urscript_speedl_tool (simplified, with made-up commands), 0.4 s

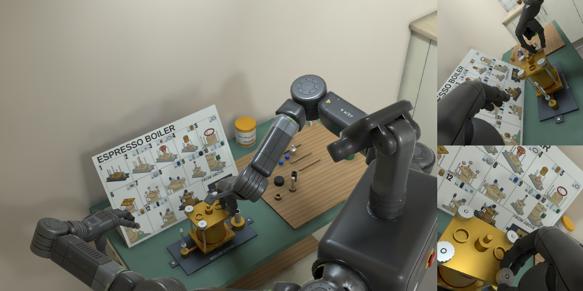R -34 1127 1002, -2 100 2, -40 -3 92, 16, tips 13 31 124, 24 62 125, 7 62 125, -10 43 56, -22 42 51. L -318 1072 856, 19 96 21, -61 28 -74, 96, tips 15 12 123, 21 -106 124, 4 -106 125, -13 -107 122, -28 -104 102. Base. Camera 1281, -4 66 75, 100 6 0

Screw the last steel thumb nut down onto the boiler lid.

right: speedl(in_tool([0.003, -0.002, 0.001, -0.01, -0.06, 1.97]), a=5)
right: rq_move(252)
right: set_thumb([0.001, 0.002, -0.001])
right: set_index([0.000, 0.000, 0.000])
right: set_middle([0.000, 0.000, 0.000])
right: set_ring([0.000, 0.000, 0.000])
right: set_little([0.000, 0.000, 0.000])
left: speedl(in_tool([0.001, 0.001, 0.000, 0.00, 0.00, 0.00]), a=5)
left: rq_move(0)
left: set_thumb([0.000, 0.000, 0.000])
left: set_index([0.000, 0.000, 0.000])
left: set_middle([0.000, 0.000, 0.000])
left: set_ring([0.000, 0.000, 0.000])
left: set_little([0.000, 0.000, 0.000])
set_base([0.000, 0.000, 0.000])
